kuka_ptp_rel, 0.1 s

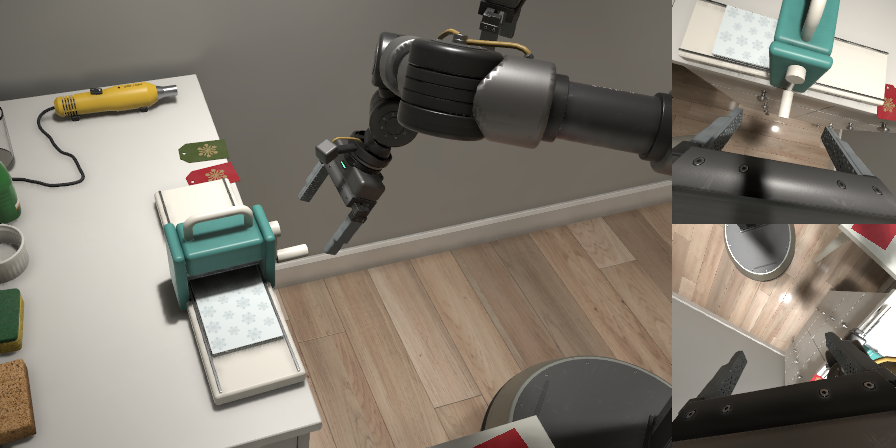R joints 138 -15 -119 88 -46 48 -160, 448 89 357, 0 0 -100, 0 100 0, 110. L joints 95 20 -120 89 -75 -22 28, 616 282 99, 35 36 -87, 73 -69 1, 110. Torso joints 761. Camera 274 1033 924, 27 -65 -71, -90 -44 6

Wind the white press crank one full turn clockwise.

END
